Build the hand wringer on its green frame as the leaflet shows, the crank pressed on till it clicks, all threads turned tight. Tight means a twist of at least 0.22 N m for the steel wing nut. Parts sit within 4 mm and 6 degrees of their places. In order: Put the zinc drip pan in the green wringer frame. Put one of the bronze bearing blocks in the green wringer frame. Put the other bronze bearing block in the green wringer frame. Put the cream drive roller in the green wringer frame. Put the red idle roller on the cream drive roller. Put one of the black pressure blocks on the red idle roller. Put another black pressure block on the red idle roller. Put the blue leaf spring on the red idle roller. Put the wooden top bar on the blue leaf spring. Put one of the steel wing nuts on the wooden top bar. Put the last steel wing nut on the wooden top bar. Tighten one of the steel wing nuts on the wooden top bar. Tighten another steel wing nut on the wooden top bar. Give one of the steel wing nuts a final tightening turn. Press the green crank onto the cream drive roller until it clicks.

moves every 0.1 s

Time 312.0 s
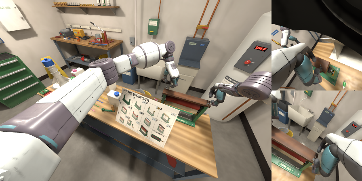C544 R623611346499600501538500592015t524533633i526584635m509554593e672556220 L562612384501600501452500588016t524467633i525416635m508446593e463561347

hold
Rt501495507i499507509m499500508
Rt500482517i501523518m498508531
Rt500467519i505537517m499538554
Rt499464512i507534508m499567551
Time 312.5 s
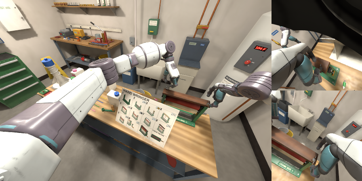C544 R623611346499600501538500592067t524508653i528616655m505574639e672556220 L562612384501600501452500588016t524467633i525416635m508446593e463561347

Rt499472502i507517501m501565528
Rt498485498i504506499m503539506
Ri502504499m502516499
hold
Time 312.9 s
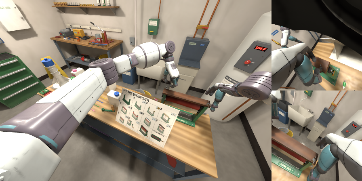C544 R623611346499600501538500592119t522487652i533629654m509629655e672556220 L562612384501600501452500588016t524467633i525416635m508446593e463561347

hold
R486496500502499500500t499507501i500494501m500496500 L487493503499495499500e481496503
R470492500503498499500t500511501i500490501m500492500 L473486507498490499500e462495505
R457487501505498498500t500513501i500488501m500489500 L458479512498486498500e448496504
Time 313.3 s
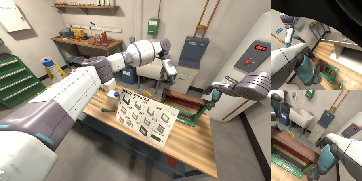C543 R614609345499600504537496593107t522495653i533621655m509624654e671557222 L554607386502600500443501582016t524467633i525416635m508446593e455559348

R450485502506497497500t500511500i500489500m500489500 L452478512497483497500e442498500
R448484502506497497500t500511500i500490500m500489500 L450475513497482497500e440496497
R449486501505497498500t500511500i500490500m500489500 L452477512497482498500e442497494
R450488501505497498500t500511500i500490500m500489500 L453479512497482498500e444498492
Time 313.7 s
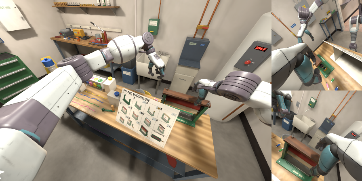C543 R593602346502599514532486594079t522509653i533608655m509610654e669564235 L534597391506600497423506564016t524467633i525416635m508446593e430558347

R450485502506497498500t500511500i500489500m500489500 L452477513498483497500e446496489
R449485502506496498500t500510500i500489500m500489500 L451478514498483497500e447495486
R448486502505496497500t500510500i500489500m500489500 L449483513498482497500e449497484
R448488502505497497500t500508500i500495500m500490500 L449485514498482497500e449498481
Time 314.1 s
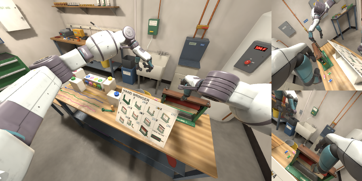C543 R570596348505597523527477593053t522521653i533594655m509596655e662573254 L512588396511599497409511541016t524467633i525416635m508446593e407556341

R449488503505497498500t500502500i500495500m500495500 L449485515499482497500e451497479
R449491503504497498500t500502500m501497500 L449490515499482497500e453498477
R448493504504497498500 L450492515500482496500e455499475
R447495505503496499500t500508499i500495499m500495499 L449493516501482496500e457499474
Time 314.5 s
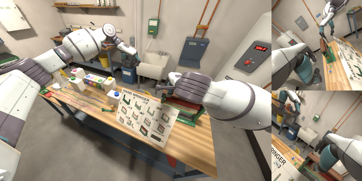C544 R548592350506595530522470593046t522524653i533591655m509591654e648580277 L490584403517599501402516515016t524467633i525416635m508446593e386555331

R448498506502496499500t500501500i500499500m500499500 L448496516501482497500e459499473
R448499507501496499500i500501500 L448498517501482497500e462500472
R448501508501496499500 L449498517502482496500e464500471
R449504509500496500500t500499500 L449499517502481496500e467499471
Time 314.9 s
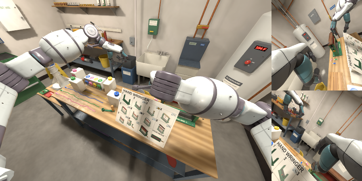C544 R525592353506595532516468593045t522525653i533591655m509590654e629584296 L467583410520598508403521488016t524467633i525416635m508446593e370555319

R449506509499496500500 L449500516502481497500e469499471
R449507509499496500500 L449498516502482497500e472498472
R449508510499496501500 L449501516502482497500e475498473
R449508511499496501500 L449500517502482497500e477497473
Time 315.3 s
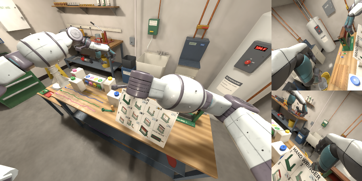C544 R502595357503595530511470595045t522525653i533591655m509590654e610587309 L445582417522596516411526462016t524467633i525416635m508446593e358554307

R449507510499496500500 L449498517503482497500e479496474
R450509509499496500500 L449500517502482497500e481497475
R450508510499496501500 L449500516502482497500e483496477
R450508510499496501500 L450500516502482497500
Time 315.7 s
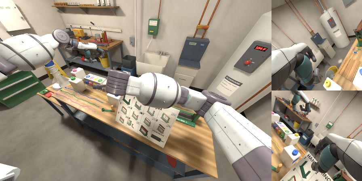C544 R480599361502596528505472596045t522525653i533591655m509590654e590588318 L422582424521595524426532441016t524467633i525416635m508446593e350552297

R449508510499496501500e458501512 L450500517502481497500
R449510510499496501500e460500511 L450500517503481497500
R451512510499496501500e461501508 L450499517503482497500
R452517509498495501500e463505504 L449500516502482497500
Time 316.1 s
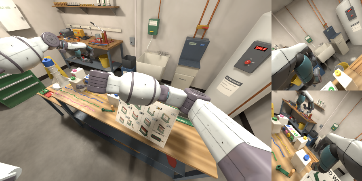C543 R458604365500597525500475597045t522525653i533591655m509590654e571588323 L400581432518593532446537424016t524467633i525416635m508446593e345551290

R454521510497495501500e465506502 L450498517502482497500
R459529509497496501500e469506500 L451499517502481498500
R463535508496496500500e477493505 L454501517502482498500
R468540508496496500500e484480509 L461499514502485498500
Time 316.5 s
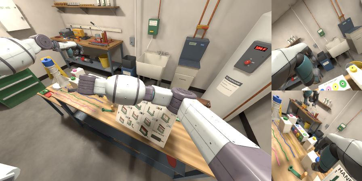C543 R440617369500598520493480598045t522525653i533591655m509590654e557588324 L379581439513591539470541414016t524467633i525416635m508446593e343550286

R474544508495496501500e486490504 L471500510502489499500
R480548507494496501500e488509496 L485500506501494500500
R485550505494497501500e489520492
R488551505494497501500e490522491
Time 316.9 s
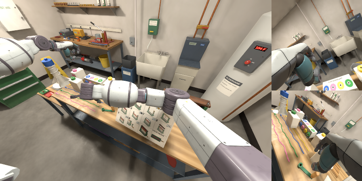C544 R431638371499599511489489599045t522525653i533591655m509590654e550589324 L373581441511591540477542412016t524467633i525416635m508446593e343550286

R489551504494497500500e490524489
R490551504494497500500e488528486
R490550504495498500500e489526486
R492542504496498501500e490518490
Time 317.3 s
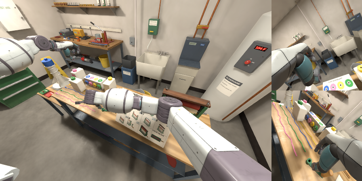C544 R426659372500600502485498599045t522525653i533591655m509590654e544599319 L373581441510591541477542412016t524467633i525416635m508446593e343550286

R495531503497498501500
R499516502
R500506500
hold
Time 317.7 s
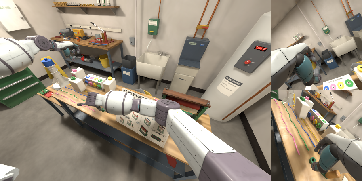C544 R425665373500600500483500599045t522525653i533591655m509590654e542602317 L373581441510591541477542412016t524467633i525416635m508446593e343550286

hold
hold
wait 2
R501501501 L500501501
hold
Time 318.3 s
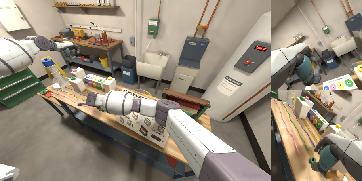C544 R425665373499600500483500599045t522525653i533591655m509590654e542603317 L373581441510591541477542412016t524467633i525416635m508446593e343550286

R500500500
hold
hold
R500511501500501499500
